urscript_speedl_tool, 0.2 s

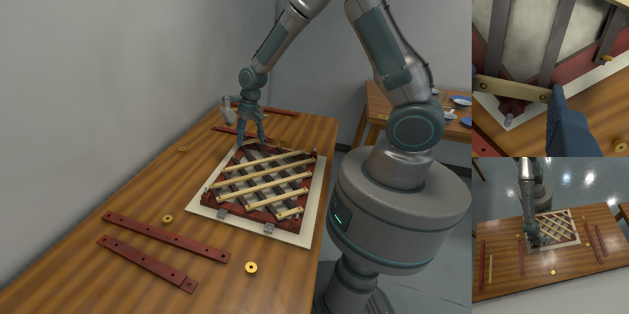R 27 515 871, -14 99 -6, -91 -16 -39, 81. Base. Camera 576, 1 56 83, 100 -2 0

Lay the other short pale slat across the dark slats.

speedl(in_tool([-0.001, -0.003, 0.029, 0.00, 0.00, 0.00]), a=5)
rq_move(49)
set_base([0.000, 0.000, 0.00])
